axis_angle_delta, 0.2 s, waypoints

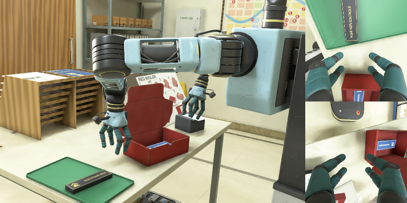R 468 -202 135, 2 37 -93, 3 93 37, 46, tips 19 -31 131, 19 31 131, -19 31 131, -19 -31 131. L 452 267 101, 0 1 -100, 100 0 0, 58, tips 18 37 131, 19 -37 131, -19 -38 131, -19 38 131. Base. Camera -336 911 516, 67 -70 -23, -72 -70 5

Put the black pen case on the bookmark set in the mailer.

right position: 0.0 0.0 0.0; thumb: 0.0 0.0 0.0; index: 0.0 0.0 0.0; middle: 0.0 0.1 -0.1; ring: 0.0 -0.1 0.0
left position: -1.1 8.3 -1.2; rotation: -0.21 0.16 0.97 2.1; gripper: 5.7; thumb: 0.0 0.0 0.0; index: 0.0 0.0 0.0; middle: 0.0 0.0 0.0; ring: 0.0 0.0 0.0
base: 0.0 0.0 0.0
